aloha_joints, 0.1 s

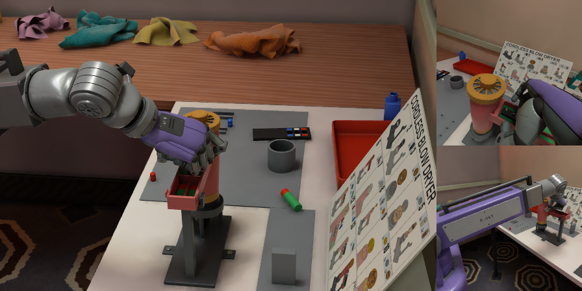R joints 2 103 54 29 -68 -8, 670 100 178, -4 40 -92, 98 19 4, 23, tips 16 19 106, 17 77 105, 6 36 87, -9 32 78, -18 33 70. Torso joints 498. Base. Camera 1076 -865 795, -31 82 -49, 94 33 -4
[0.029, 1.791, 0.054, 0.509, -1.182, -0.133, 0.24, 0.016, 0.019, 0.106, 0.017, 0.077, 0.105, 0.006, 0.036, 0.087, -0.009, 0.032, 0.078, -0.018, 0.033, 0.070, 0.498, 0.000, 0.000, 0.000]

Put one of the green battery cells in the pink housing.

[0.030, 1.810, 0.057, 0.505, -1.199, -0.123, 0.24, 0.016, 0.018, 0.107, 0.016, 0.076, 0.105, 0.006, 0.037, 0.087, -0.008, 0.032, 0.077, -0.018, 0.033, 0.071, 0.498, 0.000, 0.000, 0.000]
